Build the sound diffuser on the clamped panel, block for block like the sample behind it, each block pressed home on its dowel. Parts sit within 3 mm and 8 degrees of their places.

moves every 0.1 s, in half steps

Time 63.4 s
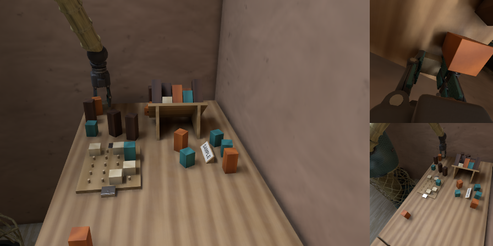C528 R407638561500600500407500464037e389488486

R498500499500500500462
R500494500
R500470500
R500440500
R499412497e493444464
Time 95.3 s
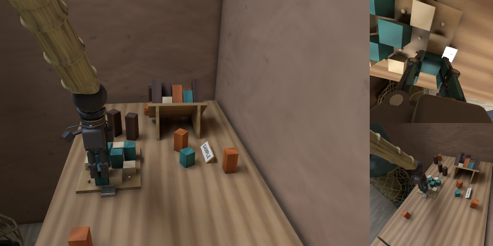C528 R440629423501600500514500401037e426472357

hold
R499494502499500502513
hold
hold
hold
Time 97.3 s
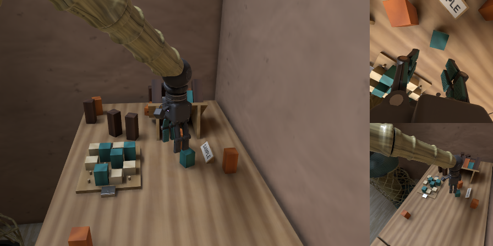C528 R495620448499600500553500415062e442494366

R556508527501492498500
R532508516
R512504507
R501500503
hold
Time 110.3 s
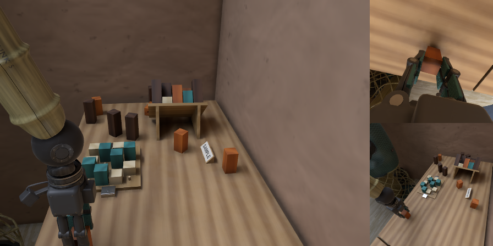C528 R445626360500600500511500401037e405456345

R499500502500500500462
hold
R499496502
R501474507
R503450520
R504442553e466468515
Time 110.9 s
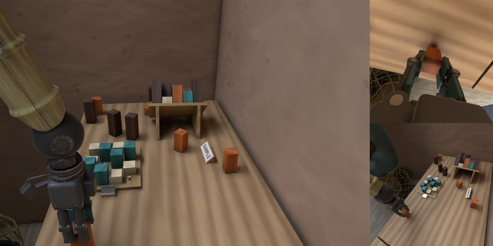C528 R446621362500600500511500401037e400453345

R510446584e482470536
R515458603e499476555
R518470609500498500500e509484558
R516476610e513492558
R516476610503498499500e514494556
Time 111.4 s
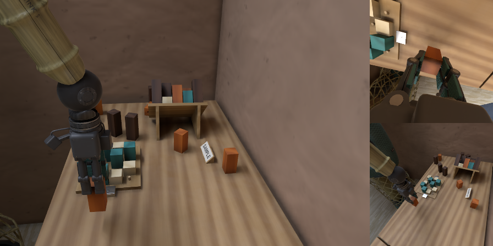C528 R449610388500600499512499401037e400447360

R516478613
R516478613
R516478613502498501500
R516478610
R516478610503498499500
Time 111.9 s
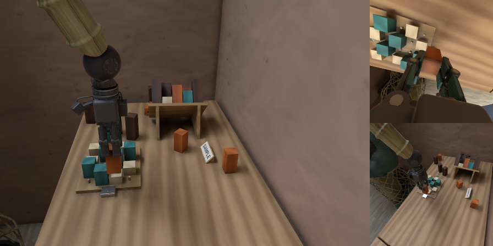C528 R453605415500600499513499401037e403445378

R516480613503498499500e513506554
R516490610e519512555
R514504600
R512522571
R507532541
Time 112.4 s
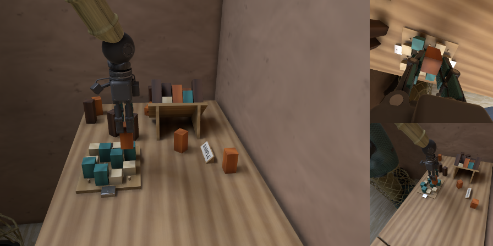C528 R457603443500600500514500401037e408448395

R503524515
hold
R498498499500498500500
hold
R500500500500500500500
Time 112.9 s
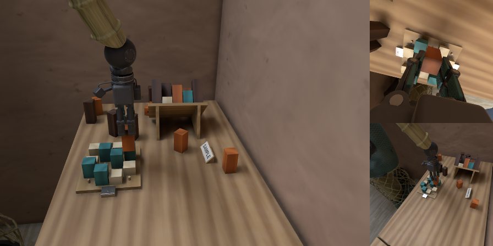C528 R457607446500600500515500401037e410450398

hold
R498506499
R496516500
R497534501
R499546502
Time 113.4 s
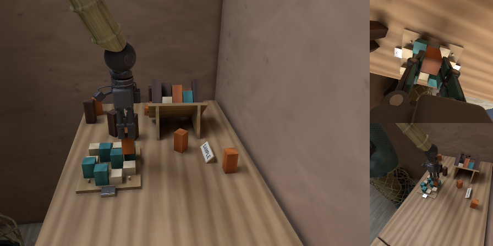C528 R457611446500600500515500401037e412452400

R500546500
R500538500
R500528500
R499524502
R499520502
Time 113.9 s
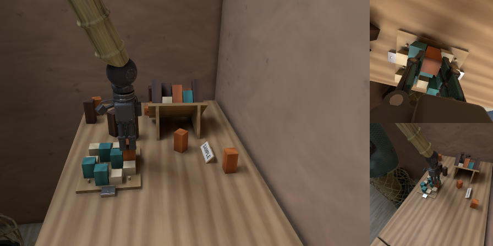C528 R457620446500600500515500401037e417457405

R498520499
R498518499
R498518499
R497520501
hold
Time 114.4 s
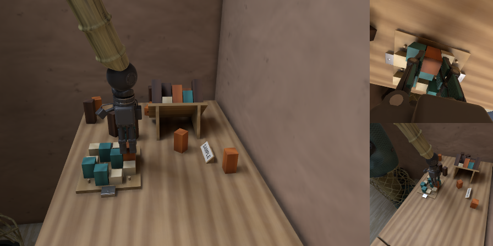C528 R457623446500600500515500401037e419459407

R497508501e503504495
R497494501
R497492501
hold
hold
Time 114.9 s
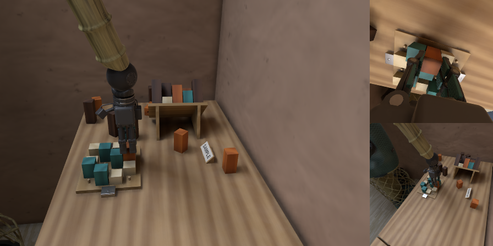C528 R457623446500600500515500401037e418459406

R496492502500498500513
hold
hold
R500498500
R504490500500500500512
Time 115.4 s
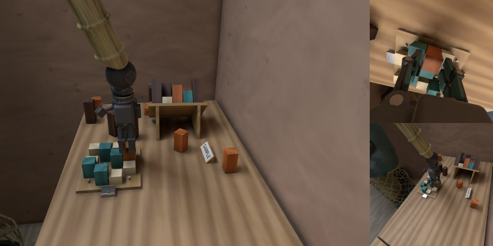C528 R457622446500600500516500401050e418458406

R509470500
R528456500
R558458499
R583474499
R598490498
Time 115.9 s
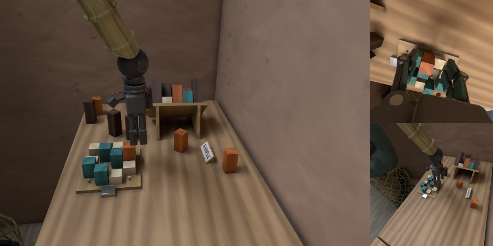C528 R469613446500600500516500401062e418458398

R601498500
R601500500500500500500e545548477
R601500500
R602502498
R602502498
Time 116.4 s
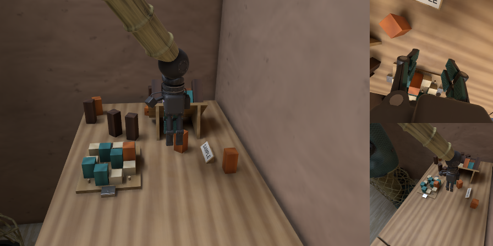C528 R496613446499600500516500401062e430470394

R601502500
R600502502501498498500
R599502499e540560502
R599504499e538564506
R599504499499500497500e536566514
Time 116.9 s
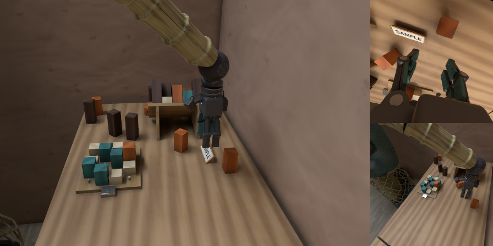C528 R524614446499600500517501401062e441487394

R585506500
R562508501
R536508502
hold
hold
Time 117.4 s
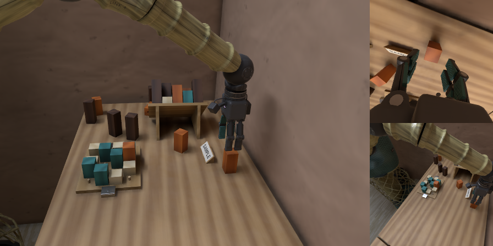C528 R539616446499600500517500401062e446498398

hold
hold
hold
R500516500
R502534501
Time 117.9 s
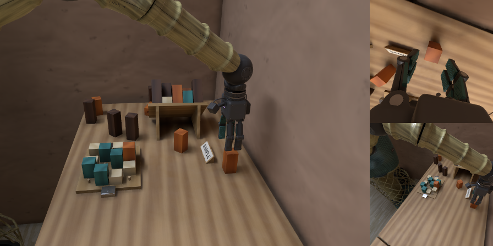C528 R538617446500600500517500401062e446498398

R502544501
R500540500500500500486
R498526499
R497514501
hold
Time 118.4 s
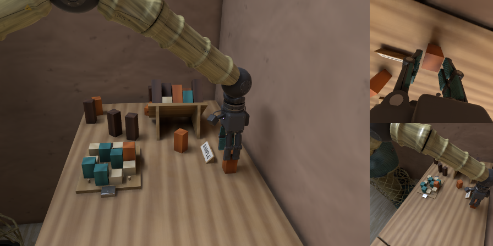C528 R539626446500600500517500401048e449503400

hold
R500498500500500500460
R500498500500500500460
R500500500500500500463
hold
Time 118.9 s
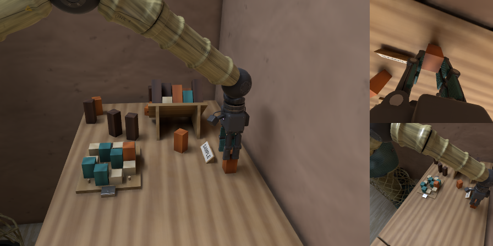C528 R539626446500600500517500401037e449504400

R497494501
R495470501
R487444502
R460428505e472436480
R432428507
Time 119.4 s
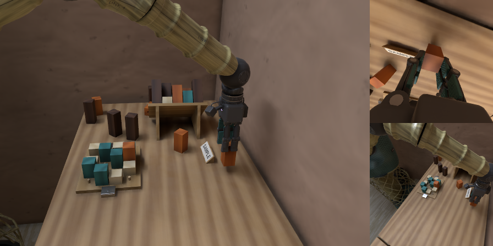C528 R537619446500600500516500401037e445495397

R410442509
R397460511
R392474512
R389478513
R389480513e453436494
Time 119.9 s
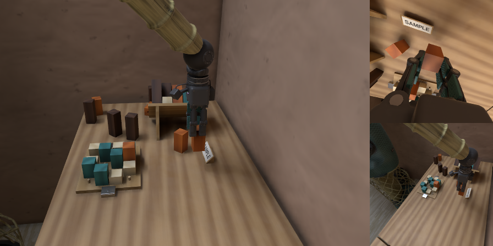C528 R509606448501600500517500401037e432473394

R389480513499502502500e452440496
R390480511
R390480511
R387480512
R387480512
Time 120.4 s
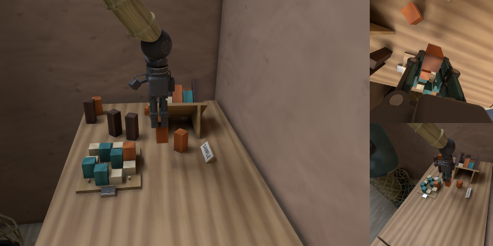C528 R479601451501600500516500401037e417456395

R389480513
R390482511e446454506
R392490512501502503500e449460508
R397498511e452468516
R423512509e472482521
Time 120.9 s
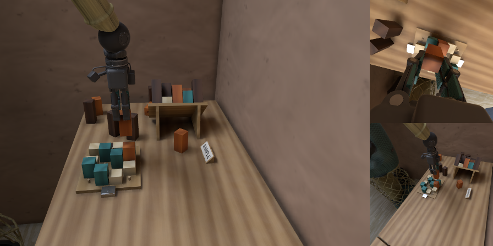C528 R450598453500600500515500401037e402444399

R455522507e493496521
R482518503e502502513
R496508500500500500500e503502502
Re501500498
hold
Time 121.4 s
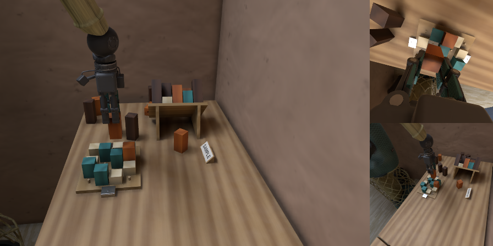C528 R444601454500600500515500401037e401444402

R499500502
R502508501
R500516500
R500534500
R500548500
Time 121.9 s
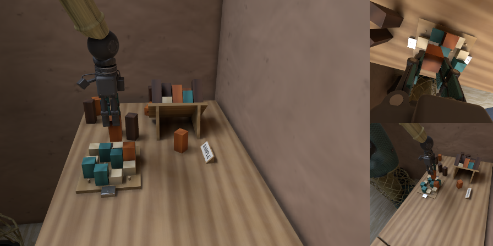C528 R444605454500600500515500401037e403446405

R500556500
R499554502
R497546501
R497538501
R500530500
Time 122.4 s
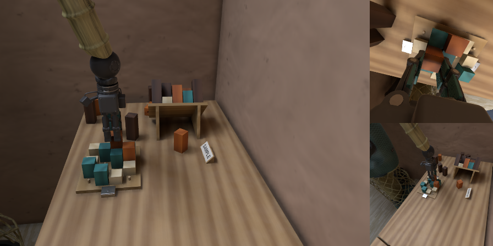C528 R444618454500600500515500401037e410453414

R500522500
R500520500
R500520500
R500518500
R500518500
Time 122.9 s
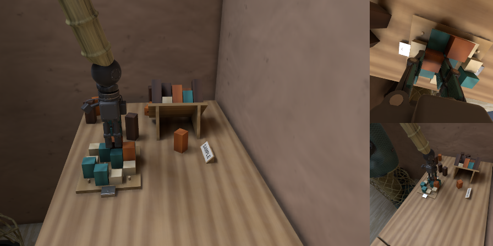C528 R444623454500600500515500401037e413456417

R497522501
hold
R497508501
R497496501e503500483
R497494501e503498483
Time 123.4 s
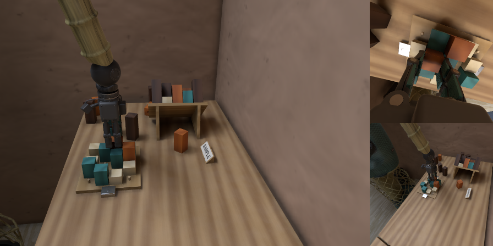C528 R444623454501600500515500401037e412456417

Re504498489
hold
hold
R497494501501500503513
hold
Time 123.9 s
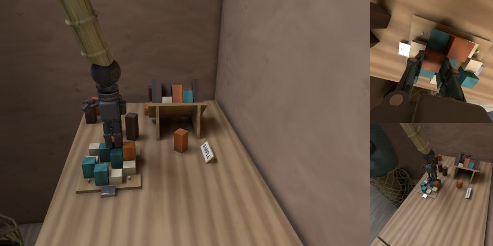C528 R444623454501600500515500401037e413456416

hold
R500498500500500500500
hold
Re506504490
Re513506473
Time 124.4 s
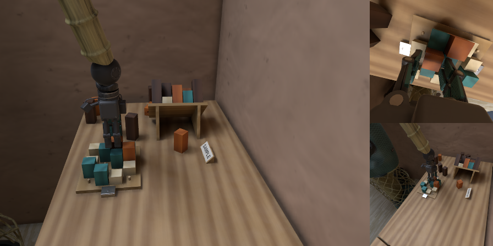C528 R444622454500600500515500401050e413456414

Re518510464
Re520510461
Re520512461
Re521514459
Re523516456
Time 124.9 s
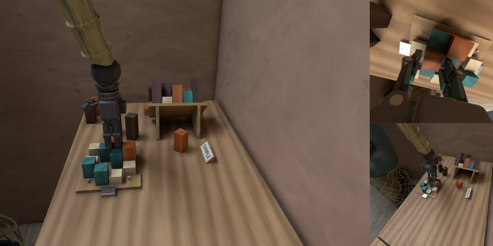C528 R444623454500600500515500401050e418458404

Re524518454
Re525520452
Re525524448
Re526526446
Re527530444
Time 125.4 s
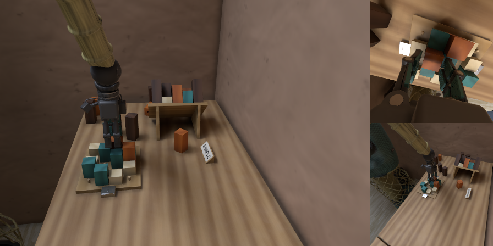C528 R444623454500600500515500401050e425464391

R500496500500500500512e523528447
R498474503e504510452
R494450510e486486464
R482440536500508500500e476472498
R472446562500516500500e476470535
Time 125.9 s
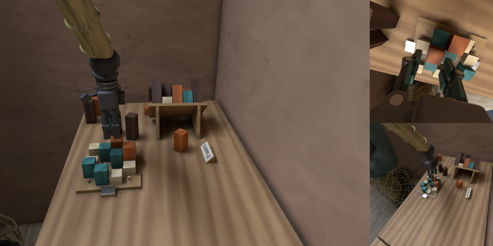C528 R443614457501600500513500401050e425464382

R464466583499526502500e477472572
R461486593501532503500e479478594
R462498591502536501500e479484601
R462502587500536500500e477488597
R463502580500536500500e475492592
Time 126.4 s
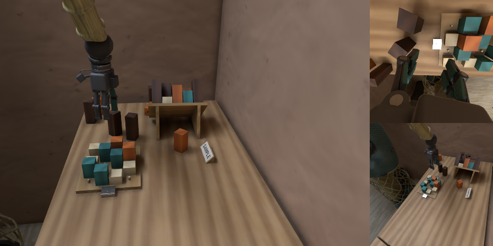C528 R434609478500600500486500401062e418459406

R465504577502536501500
R467502578502536501500
R468502576502536501500
R466502575502536501500e468500576
R467502573502536501500e468502572
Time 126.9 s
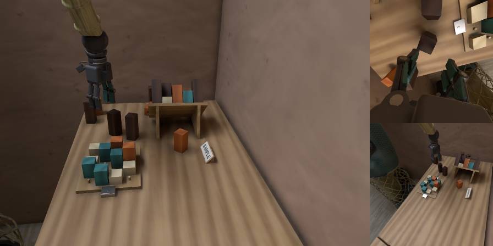C528 R424610501500600500451500413062e410457429

R469502574500538500500e466504572
R467504573500536500500e464506571
R465504577502536501500e460506570
R466502580502536501500e458508570
R465502581500536500500e458512570
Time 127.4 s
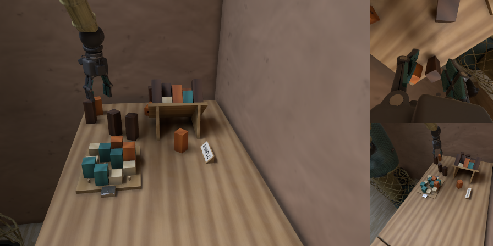C528 R415611522500600500424500435062e399459449

R463504585500536500500e455516571
R460508590503536499500e453520574
R460512590503532499500e454524573
R468518572502520501500e469528558
R479522545500510500500e484526539
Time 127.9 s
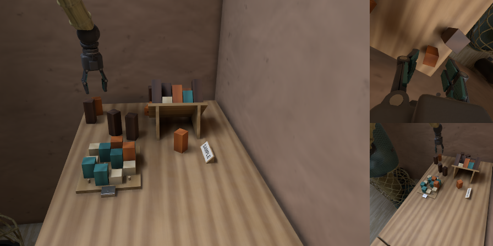C528 R405614544500600500408500460062e387465468

R493514521e494514519
R499504506e500504504
Re501500498
hold
R498504499
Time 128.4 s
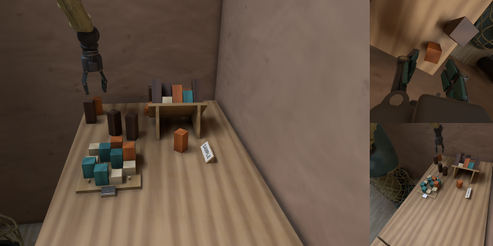C528 R404616547500600500408500461062e386467471

R498518499
R498534499
R497540501
R500538500500500500486
R500528500
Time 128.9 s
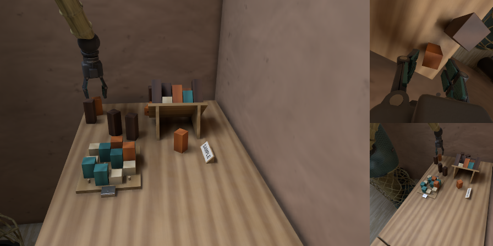C528 R404624547500600500408500461059e387472475

R498518499
hold
hold
R500498500500500500460
R500500500500500500460
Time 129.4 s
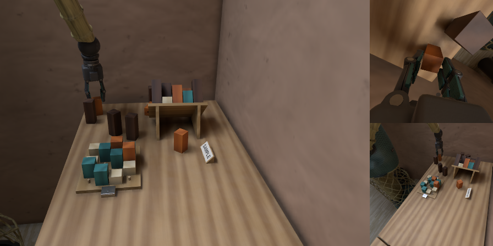C528 R404626547500600500408500461037e387473476

R500500500500500500463
hold
R500496500
R500470500
R500438500e497464468
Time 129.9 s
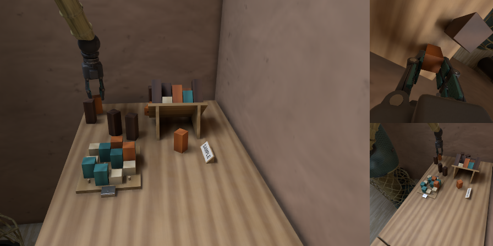C528 R404622547500600500408500461037e387472475

R498408499e494450453
R500396496e490442446
R506394485500498500500
R513404466500492500500
R521430438499480502500
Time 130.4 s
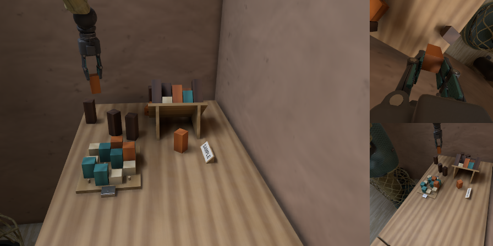C528 R405598544501600500409501459037e384456460

R528460419499470502500e540466414
R531484414500466500500e548480417
R529498417500462500500
R525504424498462499500
R523504428498462499500
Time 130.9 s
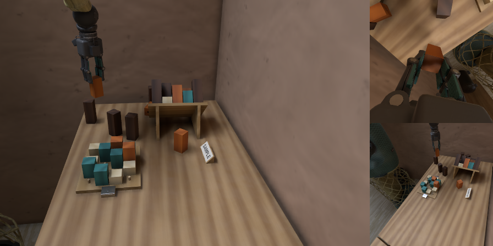C528 R413593520500600501429501429037e395450438

R524504429498464499500e542500434
R524504429498464499500
R524504429498462499500
R523504431500462500500
R522504432500464500500e539508428
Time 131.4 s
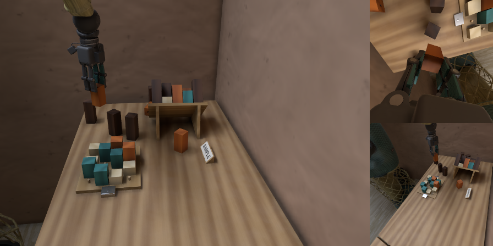C528 R420595501500600501458501409037e405450420

R523504431498464499500e537510427
R524504429498462499500e533512427
R523504428498462499500e528514422
R525504424498464499500
R527506421498464499500
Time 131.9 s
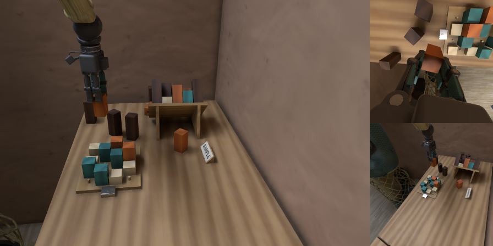C528 R426596481500600500492501400037e414454398

R528510415500462500500e526522406
R528514415500464500500e526526406
R524520429498476499500e518522432
R518522453498488499500
R505514480
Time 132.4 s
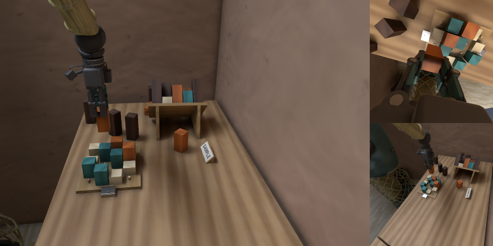C528 R433601463500600501515501401037e419459378

R500504496
hold
hold
hold
hold
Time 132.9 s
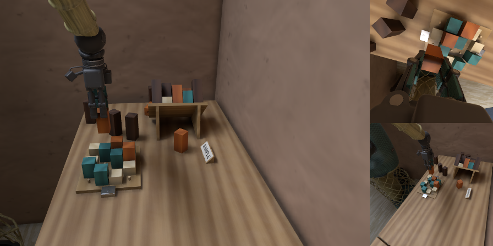C528 R433601463500600500515500401037e419459378

R502506501500498500500
R504516500500496500500
R503534499
R500550500e521518532
R499556502e522522538
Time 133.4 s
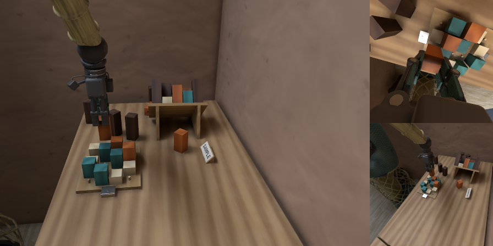C528 R433610463500600500517500401037e423462382

R499556502e521520540
R500548500e517518535
R498538499e513514530
R497528501e509510521
R498522499
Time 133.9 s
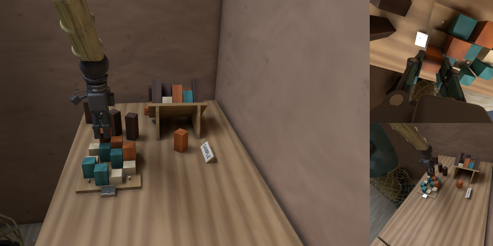C528 R433620462500600500517500401037e427466390

R500520500
R502522501
R500520500
R499518502
R499522502
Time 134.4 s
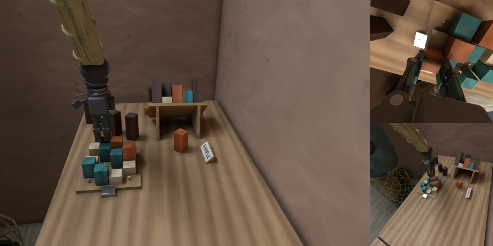C528 R433623463500600500517500401037e428468394

hold
R500510500
R500496500e501502489
R500494500e501502489
Re502502492
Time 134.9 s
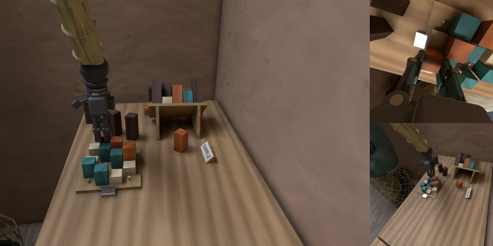C528 R433623463500600500517500401037e427467394

hold
hold
R499494502500498500513
hold
hold
hold
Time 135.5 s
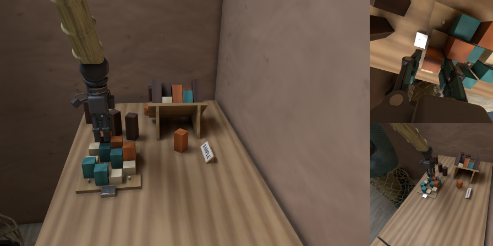C528 R433623463500600500517500401050e427467393

R500486500499500502512
R502456501
R517434503500504500500e483482449
R540428507501510498500e486488444
R569444512500518500500e498502462
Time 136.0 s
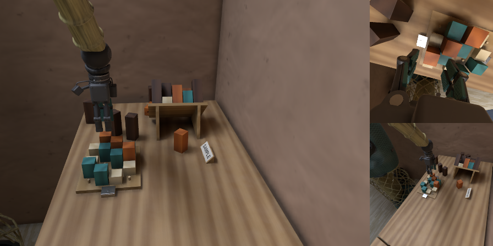C528 R437611463501600501514501401062e425464383

R591474517499528502500e512516491
R601496521500534500500e523524513
R599510520500536500500e525528526
R598512519500538500500e524528530
R594516517500538500500e525530533
